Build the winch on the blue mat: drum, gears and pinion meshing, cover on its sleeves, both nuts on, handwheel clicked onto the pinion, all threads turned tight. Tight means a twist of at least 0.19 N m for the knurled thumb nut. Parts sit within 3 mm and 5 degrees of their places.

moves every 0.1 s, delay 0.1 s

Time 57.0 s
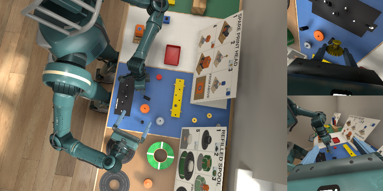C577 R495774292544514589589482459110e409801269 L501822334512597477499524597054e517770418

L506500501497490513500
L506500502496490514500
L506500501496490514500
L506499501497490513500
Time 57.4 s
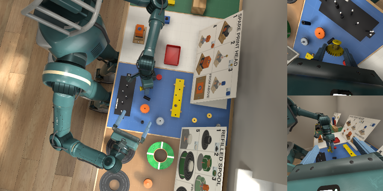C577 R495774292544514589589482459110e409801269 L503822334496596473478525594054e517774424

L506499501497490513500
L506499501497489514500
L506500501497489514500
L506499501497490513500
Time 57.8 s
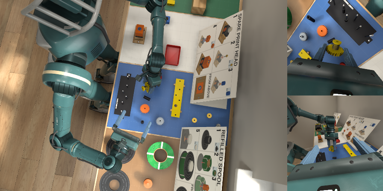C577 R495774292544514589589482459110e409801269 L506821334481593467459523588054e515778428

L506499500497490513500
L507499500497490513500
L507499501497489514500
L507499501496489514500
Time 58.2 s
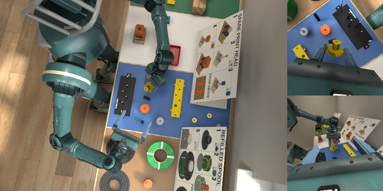C577 R495774292544514589589482459110e409801269 L509821335469586460442517580054e514781431

L507500500496490513500
L507502500497490513500
L507506500498490513500
L505511500498492510500
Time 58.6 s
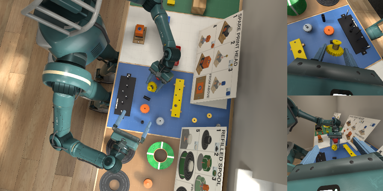C577 R495774292544514589589482459110e409801269 L512821335459577450428507569054e511786434

L503515500498495506500
L502519500
L501521500
L499521500500500500500
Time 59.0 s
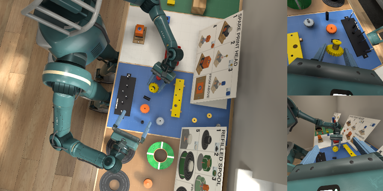C577 R495774292544514589589482459110e409801269 L513827335456571445422500562054e509790435

L500519501
L500513500
L500507500
L500503500
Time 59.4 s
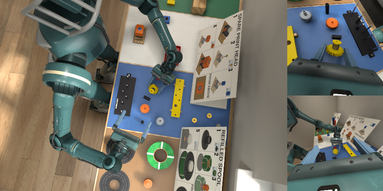C577 R495774292544514589589482459110e409801269 L513835335456571445422500562054e507792434

hold
hold
hold
L500501500500500500509
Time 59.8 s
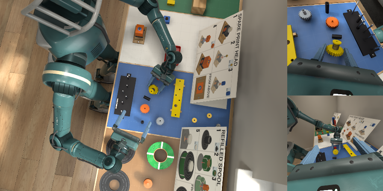C577 R495774292544514589589482459110e409801269 L513835335456571445422500562054e507793434

L500503500
L501504501
L502505502
L502506503
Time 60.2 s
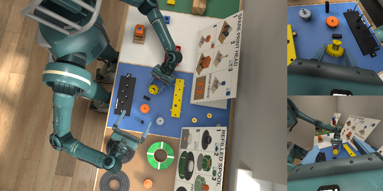C577 R495774293544514589589482459110e409801269 L513836335456571445422500563055e506793434

L502507503
L502506503500500500509
hold
L501502502
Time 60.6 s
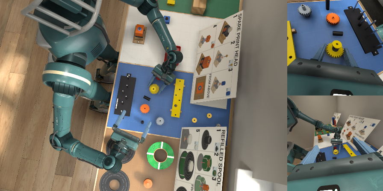C577 R495774292544514589589482459110e409801269 L514838336456570444422500562055e506793434

hold
L501500501
hold
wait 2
L500500500500500500521
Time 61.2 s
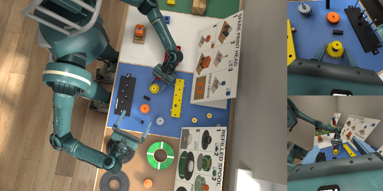C577 R495774292544514589589482459110e409801269 L515838337456571445422500563055e506793435

hold
hold
hold
hold
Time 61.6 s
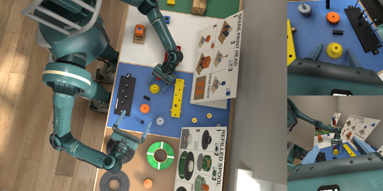C577 R495774292544514589589482459110e409801269 L515838337456571445422500563076e506793435

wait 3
L500500500503498499500
L500499500505496497500
L500499500508494495500
L500500500510492494500
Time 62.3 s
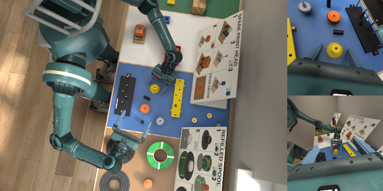C577 R495774292544514589589482459110e409801269 L515838337459574446420500560076e507793435

L500501499511491494500e503495497
L501501499511491494500
L500501500511491493500
L501502501511492494500
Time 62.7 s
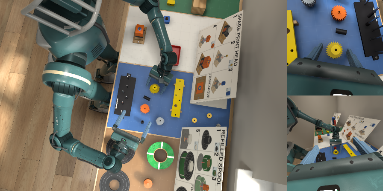C577 R495774292544514589589482459110e409801269 L515839336472584454413499550076e508790434

L500502501509494495500
L500501500506496497500
L500500500503497498500
hold
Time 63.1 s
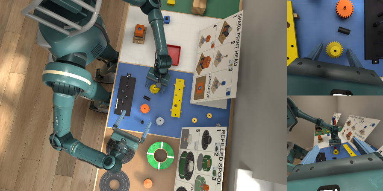C577 R495774292544514589589482459110e409801269 L515839337483591463409500541076e510788431

L500501500501500500500
hold
L500500500500500500470
hold
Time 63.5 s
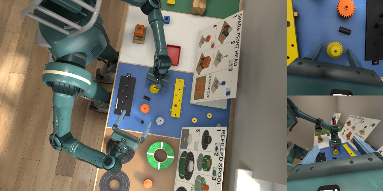C577 R495774292544514589589482459110e409801269 L515839337484592464408500540076e510787431

hold
hold
hold
hold
